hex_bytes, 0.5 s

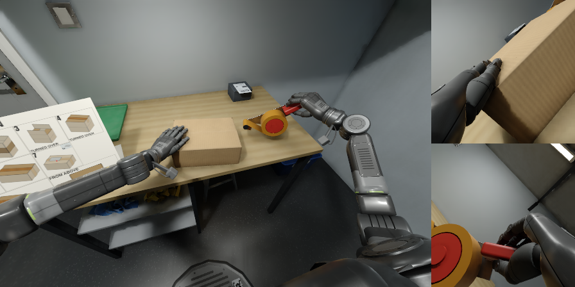R 314 374 568, -33 59 74, -54 -76 37, 15, tips 14 31 124, 22 61 125, 4 60 125, -12 55 119, -28 57 109. L -148 503 428, 15 89 42, -29 45 -84, 29, tips 52 -105 75, 26 -143 97, 4 -153 102, -18 -145 97, -40 -123 85. Base. Head -17 43. Camera 550, 1 72 69, 100 -1 0

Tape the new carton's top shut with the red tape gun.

95683B6F267F772503FF78008008007FD7F17F6800800800800800800800800800800800800800800800D9F800800800800800800800800800800800800800800800800800800800800
